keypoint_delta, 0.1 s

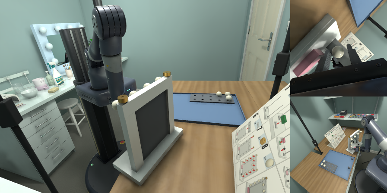R 26 393 558, 85 42 -32, 51 -50 70, 44. Base. Camera 454, -5 43 90, 99 12 0

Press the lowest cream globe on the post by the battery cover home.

R500500500501500499501500500 B500500500
